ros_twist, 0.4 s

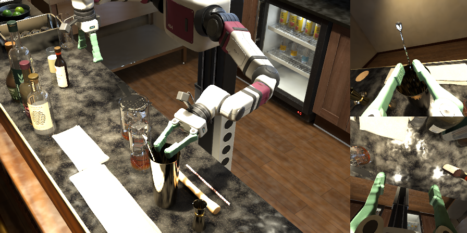R 520 54 238, 0 0 -100, 0 -100 0, 100. L 571 562 197, 95 21 -22, 21 -98 -1, 21. Camera 1030 1240 904, -47 -65 -59, -81 59 0

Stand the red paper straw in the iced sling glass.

right_twist: {linear: {x: 0.000, y: 0.001, z: 0.000}, angular: {x: 0.00, y: 0.00, z: 0.00}}
right_gripper: {position: 0.100}
left_twist: {linear: {x: -0.082, y: -0.064, z: 0.052}, angular: {x: 0.29, y: 0.35, z: -0.17}}
left_gripper: {position: 0.017}
